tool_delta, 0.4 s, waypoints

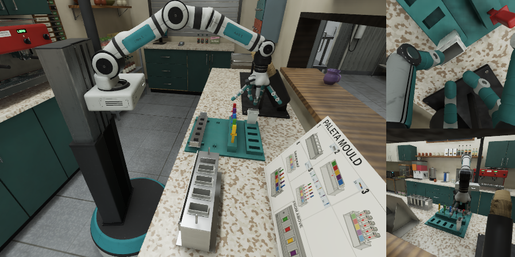R 317 399 895, 0 100 -1, 21 1 98, 36, tips 0 -26 147, 112 -36 130, 15 21 146, -16 21 147, -113 -37 129. Base. Camera 561, 0 54 84, 100 0 0

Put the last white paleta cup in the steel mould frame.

R499498553499501499499t500500500i502499498m500500500r500501500l500500500 B500500500
